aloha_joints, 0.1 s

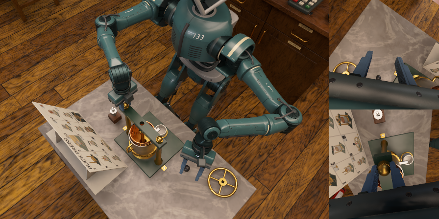R joints 95 7 -82 73 -88 99 154, 495 18 273, 0 0 -100, -100 -4 0, 26. L joints 91 74 -83 109 -112 81 57, 509 404 271, 47 18 -86, 36 -93 0, 50. Torso joints 400. Base. Camera 782 502 1178, -38 -34 -86, -72 70 4
[1.592, 1.285, -1.443, 1.898, -1.962, 1.410, 0.992, 0.46, 1.657, 0.120, -1.440, 1.274, -1.529, 1.726, 2.696, 0.23, 0.400, 0.000, 0.000, 0.000]

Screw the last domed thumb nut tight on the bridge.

[1.592, 1.285, -1.444, 1.898, -1.962, 1.410, 0.992, 0.46, 1.656, 0.120, -1.438, 1.269, -1.531, 1.727, 2.539, 0.34, 0.400, 0.000, 0.000, 0.000]
